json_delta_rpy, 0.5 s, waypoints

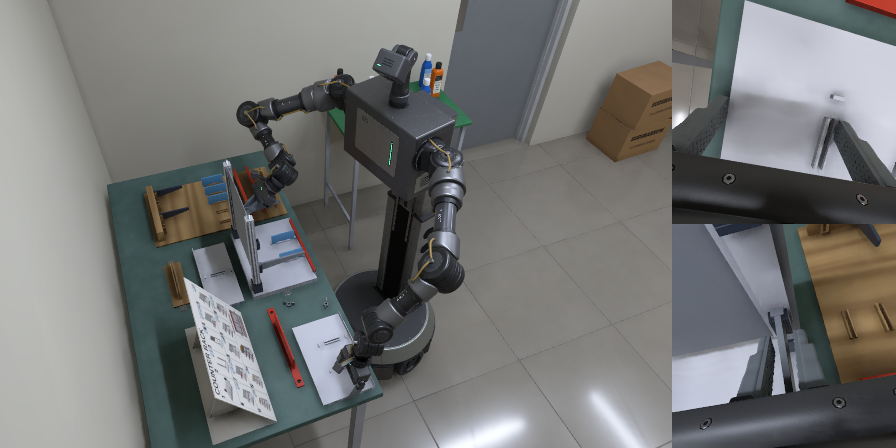R 515 -263 996, 73 -20 -65, -26 -96 1, 20. L 597 457 876, 24 -15 -96, -26 -96 9, 104. Base. Camera 1158 1082 2428, -44 -55 -72, -80 60 3

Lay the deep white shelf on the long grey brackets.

{"right": {"position": {"x": 0.0, "y": 0.2, "z": 13.4}, "rotation": {"roll": 0.0, "pitch": 0.1, "yaw": 0.0}}, "left": {"position": {"x": 0.1, "y": 0.1, "z": 9.8}, "rotation": {"roll": -0.1, "pitch": -0.8, "yaw": -0.2}, "grip": 0.86}, "base": {"forward": -0.4, "left": 0.0, "turn_left": 0.0}}
